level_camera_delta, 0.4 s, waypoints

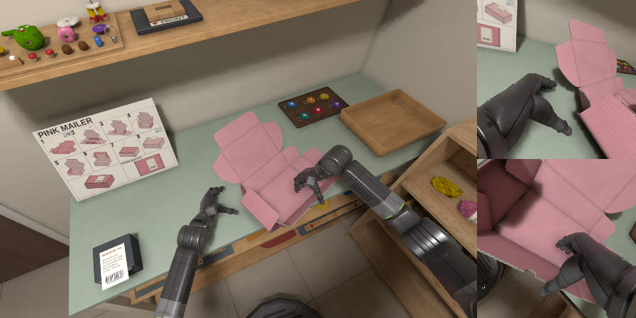R 228 785 407, 18 93 -33, -62 37 69, 94, tips 15 -12 123, 21 97 126, 4 97 125, -13 94 122, -27 95 107. L -75 780 388, 69 60 40, 51 0 -86, 96, tips 15 10 124, 21 -102 125, 4 -104 126, -12 -105 122, -28 -102 103. Base. Camera 1640, -4 80 60, 100 4 0

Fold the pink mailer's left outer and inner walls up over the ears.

R502506498499500499487t501508502i500500500m500500501r500500500l500500501 L520500525512515502500t500500500i500498500l500499500 B500500500
